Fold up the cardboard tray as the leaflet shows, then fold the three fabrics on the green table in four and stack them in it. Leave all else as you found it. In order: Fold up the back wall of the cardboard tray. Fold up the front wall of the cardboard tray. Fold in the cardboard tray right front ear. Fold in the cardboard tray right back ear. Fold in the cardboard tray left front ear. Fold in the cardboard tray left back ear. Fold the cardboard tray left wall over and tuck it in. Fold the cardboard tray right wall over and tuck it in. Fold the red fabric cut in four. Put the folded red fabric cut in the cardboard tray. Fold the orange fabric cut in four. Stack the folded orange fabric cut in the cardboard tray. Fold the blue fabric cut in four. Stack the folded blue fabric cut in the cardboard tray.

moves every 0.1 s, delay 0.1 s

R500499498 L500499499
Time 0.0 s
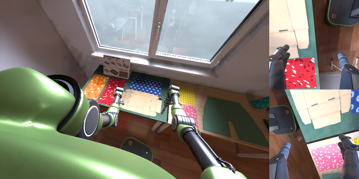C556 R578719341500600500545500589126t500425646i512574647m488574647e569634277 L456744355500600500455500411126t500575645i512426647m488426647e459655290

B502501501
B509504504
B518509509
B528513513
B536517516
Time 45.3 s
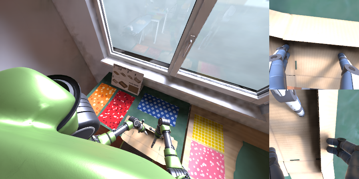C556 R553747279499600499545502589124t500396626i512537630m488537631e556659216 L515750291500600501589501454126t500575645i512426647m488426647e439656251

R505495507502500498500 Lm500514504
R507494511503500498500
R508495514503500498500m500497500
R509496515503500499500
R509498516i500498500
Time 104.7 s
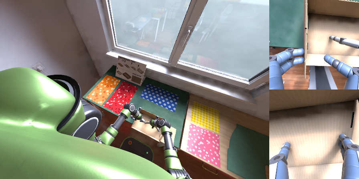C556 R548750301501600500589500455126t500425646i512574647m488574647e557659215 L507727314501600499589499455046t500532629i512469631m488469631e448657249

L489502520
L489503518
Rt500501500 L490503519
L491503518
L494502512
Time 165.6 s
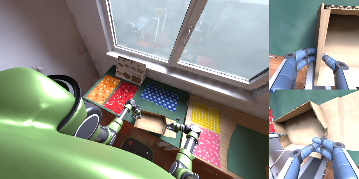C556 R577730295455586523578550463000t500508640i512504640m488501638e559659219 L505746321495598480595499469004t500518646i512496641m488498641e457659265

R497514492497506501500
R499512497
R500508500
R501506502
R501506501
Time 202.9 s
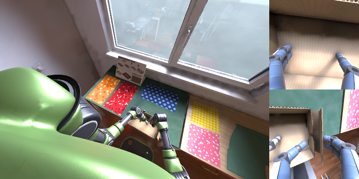C556 R555726294538590481581457459046t500471645i512532647m488535646e557659212 L519750314499600501589501454119t500568645i512432647m488432647e454659262

Ri500503497 Lt500501500m500506501
R499501500i500504498
Ri500503500 Lt500500501m500501500
Ri500501502 Lt500500502i500501500
Ri500499502 Lm500500501
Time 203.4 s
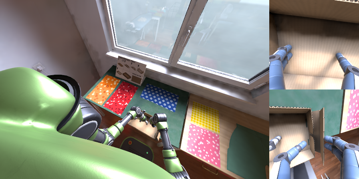C556 R555726294538590481581457459048t500471645i512536645m488535645e557659212 L519750314500600501589501454119t500568646i512432647m488433646e454659262

hold
Rm500499500 Li500501500
Ri500498500 Lt500501499
R506499497502500504500i500496500
R514496493505500509500i500496500
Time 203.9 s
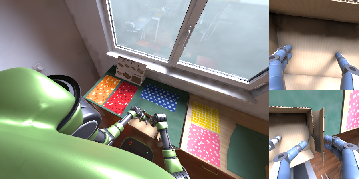C556 R556726293536591482582460459047t500471645i512534646m488535646e557659212 L519750314500600500589500454119t500568646i512432646m488432647e454659262

R523493488507500515500i500495500
R529491485509500519500i500497500
R532489484510500520500i500501500
R534486483511500521500
R536484482511500521500t500497500i500503500
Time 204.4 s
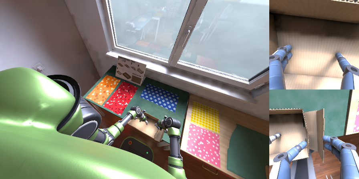C556 R566722288512599493588486455046t500471645i512532646m488534646e552658202 L519750315500600500589500454119t500568646i512433646m488432647e454659262

R538483481511500521500t500496500m500500501
R540486480511500520500t500495500
R541491480510500519500i500501501
R535496483508500515500t500497500
R522499490504500509500
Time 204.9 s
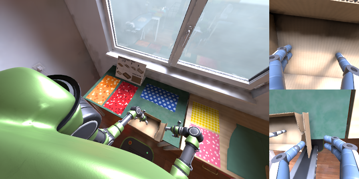C556 R582717280483598510588520456052t500466645i512534647m488535646e546658206 L519750315500600500589501454119t500568646i512433646m488432647e454659262

hold
R502501499
hold
hold
R503517497501502505500
R506535494504503510500 Li500500501m500501500
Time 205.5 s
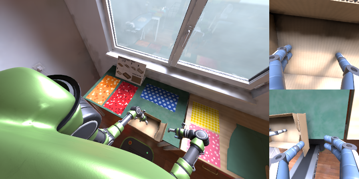C556 R584717279480597511587523456053t500465645i512534647m488535646e547658209 L519750315500600500589501454119t500568646i512433646m488432647e454659262

R505549495505503512500 Lt500501499
R500549499505502511500
R491531505503501507500 Lt500502498m500502500
R483510508502500505500 Lt500502499i500501501
R477495511502500504500 Lt500503500i500502501m500503501
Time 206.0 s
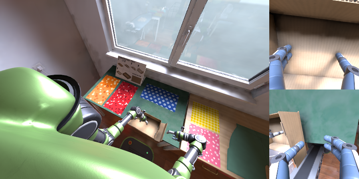C556 R584733279466593517581538455053t500465645i512534647m488535646e551659213 L519750314499600501589501454119t500568645i512432647m488432646e454659262

R473490513503500506500
R471492514504500507500
R472495514504500508500 Lt500499501i500501500m500500501
R480498510 Lm500499501
R489499506t500499500 Lt500498500i500500499
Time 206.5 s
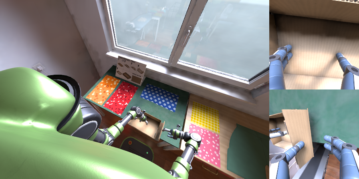C556 R572730284458588521577547458052t500465645i512534647m488534646e550659211 L519750315499600501589501454119t500569646i512432647m488433647e454659262

Lt500498500m500499500
Rt500498500
Rt500498501 Lt500499500
Rt500497501
Rt500498501
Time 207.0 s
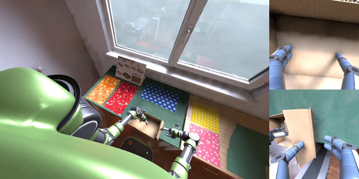C556 R571730285457588522577548458053t500464646i512534647m488534646e550659211 L519750314499600500589501454119t500568645i512432646m488432646e454659262

Rt500499500
Rt500501499
R492502504501500501500t500502499
R483504509502500503500t500503498
R475507512501500502500
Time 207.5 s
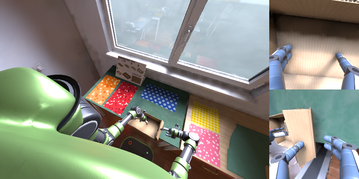C556 R569731286456587523576550458052t500465645i512534647m488534646e550659211 L519750314499600500589501453119t500568645i512432646m488432646e454659262

R473508513500500499500
R477509511497500493500t500498501
R482509509494500488500t500495502
R487509507492500484500t500493504
R490509505491500482500t500493503
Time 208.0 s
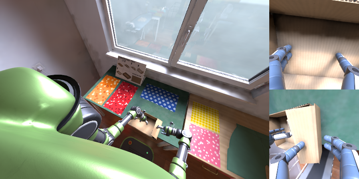C556 R561735290465592518581539456055t500463646i512534647m488534646e549658207 L519750315499600500589501453119t500568645i512432646m488432646e454659262

R494507503493500486500t500496503
R497504502496500491500t500501500
Rt500507498
Rt500509495
Rt500508495
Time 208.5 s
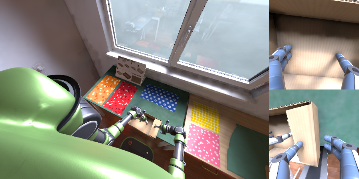C556 R559736291477597512585526454055t500463647i512534647m488534646e550658204 L519750315499600500589501454119t500568645i512433646m488432646e454659262

Rt500508494
Rt500505497
Rt500500501
Rt500493505
Rt500490505i500490500m500492500
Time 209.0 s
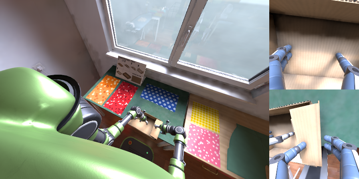C556 R559736291477597512585526454047t500470642i512534647m488534646e550658204 L519750315499600500589501454119t500568645i512433646m488432646e454659262

Rt500492505i500489500m500488500
Rt500491504
Rt500495503
Rt500500501
Rt500507497i500499500
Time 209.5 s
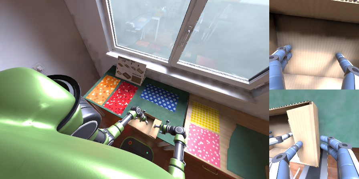C556 R559736291477597512585526454049t500458649i512524647m488523646e550658204 L519750315499600500589501454119t500568645i512433646m488432646e454659262

Rt500509496
Rt500507496
hold
hold
hold
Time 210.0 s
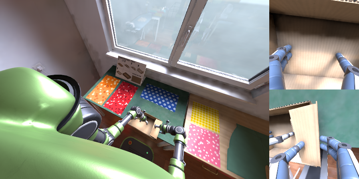C556 R559736291477597512585526454040t500466645i512523647m488523646e550658204 L519750315499600500589501454119t500568645i512433646m488432646e454659262

R498503501497500495500
R496506502495500490500
R496509502493500487500
R497510501494500487500
R499512500495500489500
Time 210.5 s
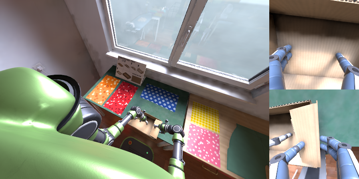C556 R559738291487599507587515453039t500467644i512523647m488523646e551658204 L519750315499600500589501454119t500568645i512433646m488432646e454659262

R501513500495500490500
R502513499496500492500
R503512499496500493500
hold
hold
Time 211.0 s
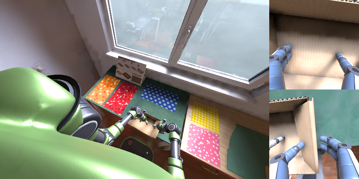C556 R560742291498600501588502452040t500466644i512523647m488523646e553658204 L519750314499600500589501453119t500568645i512433646m488432646e454659262

R501502500
hold
hold
hold
R499503500505500497500
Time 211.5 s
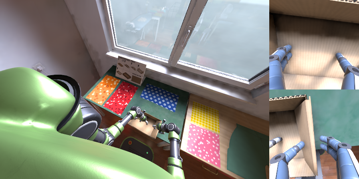C556 R560743291499600500588501452040t500466644i512523647m488523646e553658204 L519750314499600500589501454119t500568645i512433646m488432646e454659262

R498504499510500494500
R497506498514500492500
R498506498515500492500
R499504498511500494500
hold
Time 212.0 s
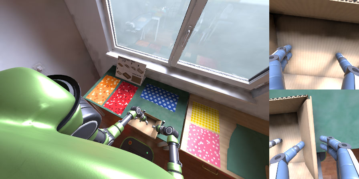C556 R559744291507599515588501452040t500466644i512523647m488523646e551656196 L519750315499600500589501454119t500568645i512433646m488432646e454659262

hold
hold
hold
Rt500509501i500493500m500494500
Rt500516501
